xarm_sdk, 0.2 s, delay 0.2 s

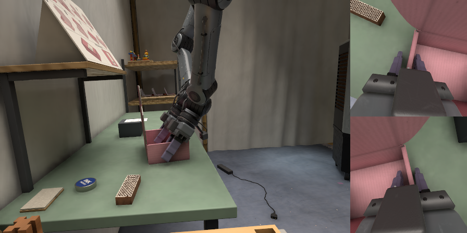R 359 -101 26, 64 -8 -77, -2 -100 9, 34. L 348 110 27, 63 15 -76, 12 -99 -9, 34. Base. Camera 396 766 268, -13 -98 -17, -99 14 -6
right.set_servo_cartesian([358.6, -101.1, 26.3, 173.3, -39.4, 3.1])
right.set_gripper_position(308)
left.set_servo_cartesian([347.7, 109.8, 26.6, -173.2, -39.6, 2.6])
left.set_gripper_position(309)
base.move(0.0, 0.0, 0.0)

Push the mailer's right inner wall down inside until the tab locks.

right.set_servo_cartesian([356.1, -100.5, 37.5, 172.8, -40.3, 2.8])
left.set_servo_cartesian([346.0, 108.6, 37.8, -172.5, -40.7, 2.9])
base.move(-0.1, -0.1, 0.0)
